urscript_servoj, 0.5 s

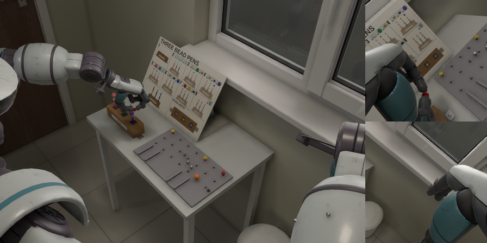R joints 63 103 -20 109 95 -64 16, 594 -582 1176, -1 0 -100, 100 0 -1, 119, tips 21 -14 152, 30 130 154, 6 130 155. L joints 98 62 -80 113 61 -49 28, 721 215 881, 5 -3 -100, -86 50 -6, 1, tips 24 -42 133, 27 -73 135, 9 -54 85. Torso joints 418. Base. Camera -16 -640 1823, 57 47 -67, 64 -77 0
servoj([1.0948, 1.7945, -0.3563, 1.9095, 1.6633, -1.1206, 0.2829]) # right
rq_move(0) # right
set_thumb([0.021, -0.014, 0.152]) # right
set_index([0.030, 0.130, 0.154]) # right
set_middle([0.006, 0.130, 0.155]) # right
servoj([1.7076, 1.0832, -1.3949, 1.9771, 1.0569, -0.8544, 0.4812]) # left
rq_move(254) # left
set_thumb([0.024, -0.042, 0.133]) # left
set_index([0.027, -0.073, 0.135]) # left
set_middle([0.009, -0.054, 0.085]) # left
set_torso([0.418])
set_base([0.000, 0.000, 0.0000])

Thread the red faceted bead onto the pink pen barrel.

servoj([1.0926, 1.7927, -0.3512, 1.9087, 1.6619, -1.1246, 0.2832]) # right
servoj([1.7362, 1.1889, -1.3701, 1.8047, 1.4116, -0.7903, 0.0331]) # left
rq_move(255) # left
set_thumb([0.025, -0.046, 0.132]) # left
set_index([0.028, -0.069, 0.134]) # left
set_middle([0.009, -0.055, 0.081]) # left
set_base([0.000, 0.000, 0.0001])
